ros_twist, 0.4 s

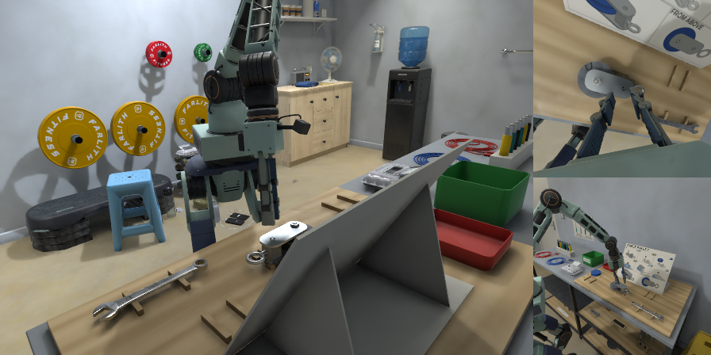R 567 -41 113, 23 -3 -97, 83 -52 21, 34. Base. Camera 1168 -242 424, -89 29 -35, 32 95 -4

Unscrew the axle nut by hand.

twist: {linear: {x: -0.022, y: 0.100, z: -0.017}, angular: {x: 0.32, y: 0.34, z: -1.76}}
gripper: {position: 0.034}
cmd_vel: {linear: {x: 0.000, y: 0.000}, angular: {z: 0.000}}
